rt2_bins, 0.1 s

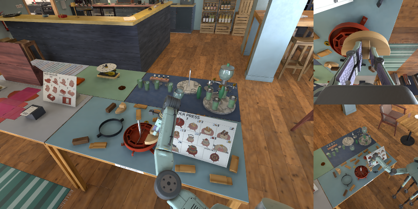R 521 597 228, -10 36 -93, -96 -27 0, 17. Base. Camera -5 186 952, 63 47 -62, 57 -82 -4

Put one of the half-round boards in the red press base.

0 128 128 128 128 128 128 254 119 140 124
